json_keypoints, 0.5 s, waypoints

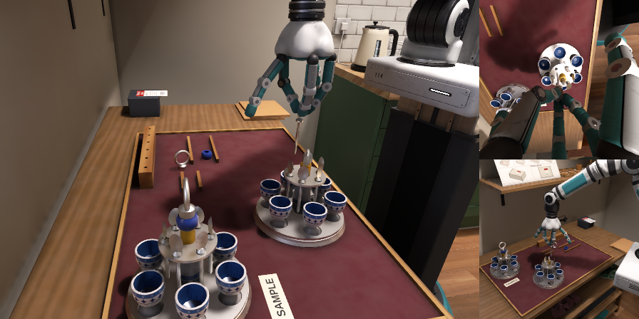R 560 124 246, -3 7 -100, -29 95 8, 4, tips 0 -9 146, 101 -33 138, 7 8 147, -7 8 148, -101 -33 138. Base. Camera 937 601 431, -42 -79 -45, -89 45 4
{"arm": {"points": [563.6, 115.1, 365.7, 563.6, 112.4, 245.1, 556.7, 135.0, 246.9], "thumb": [0.0, -8.8, 146.1], "index": [100.6, -32.8, 138.3], "middle": [6.6, 8.0, 146.6], "ring": [-6.7, 7.8, 147.7], "little": [-100.9, -33.1, 138.1]}, "base": [0.0, 0.0, 0.000]}

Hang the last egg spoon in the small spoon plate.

{"arm": {"points": [563.7, 114.7, 356.6, 563.2, 113.7, 236.1, 557.4, 132.8, 237.7], "thumb": [0.0, -4.9, 144.4], "index": [100.8, -32.8, 138.1], "middle": [3.9, 5.5, 144.8], "ring": [-3.7, 4.5, 145.3], "little": [-101.0, -33.3, 137.9]}, "base": [0.0, 0.1, 0.000]}
